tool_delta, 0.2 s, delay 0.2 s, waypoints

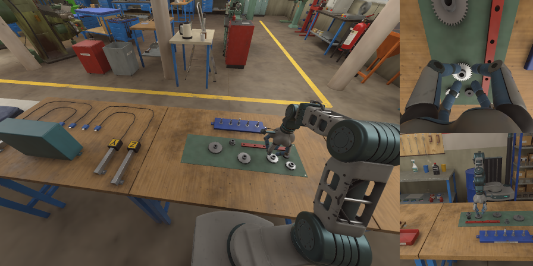R 400 629 450, 0 100 0, 79 0 61, 39, tips 0 -29 158, 29 0 158, 0 29 158, -29 0 157. Base. Camera 697, 0 74 68, 100 0 0

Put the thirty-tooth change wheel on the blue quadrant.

R480502507499500500501t500500500i500500500m500500500r500500500
